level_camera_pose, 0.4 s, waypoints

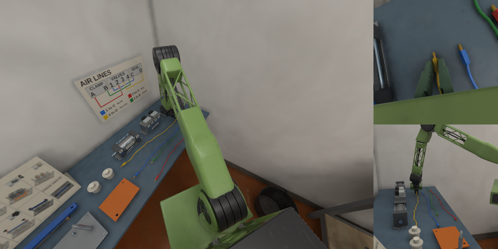R -72 870 933, 37 80 48, 80 0 -60, 13. Base. Head -23 47. Camera 877, 0 73 69, 100 0 0
R482718483537580548580500440013 B500500500 E500500

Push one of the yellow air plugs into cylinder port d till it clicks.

R483703490516579559598494482000
